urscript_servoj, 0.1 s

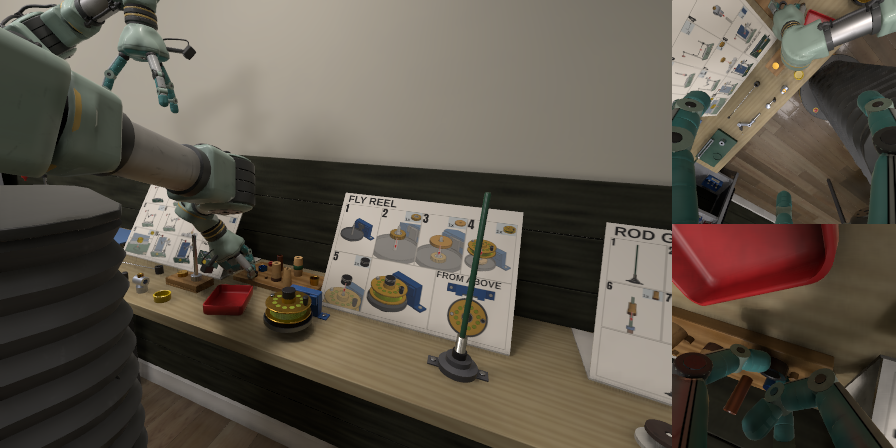R joints 73 -18 -107 60 -159 92 158, 552 156 20, 51 -12 -85, 11 99 -7, 28, tips 0 -22 136, -18 -11 96, -20 12 149. L joints 130 50 -90 109 -109 142 -80, 373 258 457, 0 0 -100, 0 -100 0, 142, tips 0 82 147, 71 -41 147, -71 -41 147. Torso joints 355. Base. Camera 102 -532 378, 75 62 -24, 65 -76 5
servoj([1.2746, -0.3208, -1.8639, 1.0394, -2.7719, 1.6133, 2.7634]) # right
rq_move(204) # right
set_thumb([0.000, -0.022, 0.136]) # right
set_index([-0.018, -0.011, 0.096]) # right
set_middle([-0.020, 0.012, 0.149]) # right
servoj([2.2692, 0.8714, -1.5662, 1.8939, -1.9104, 2.4706, -1.3961]) # left
rq_move(0) # left
set_thumb([0.000, 0.082, 0.147]) # left
set_index([0.071, -0.041, 0.147]) # left
set_middle([-0.071, -0.041, 0.147]) # left
set_torso([0.355])
set_base([0.000, 0.000, 0.0000])

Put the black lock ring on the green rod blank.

servoj([1.2754, -0.3238, -1.8628, 1.0346, -2.7673, 1.6140, 2.7578]) # right
rq_move(211) # right
set_thumb([0.000, -0.023, 0.135]) # right
set_middle([-0.017, 0.010, 0.148]) # right
set_base([0.000, 0.000, 0.0003])
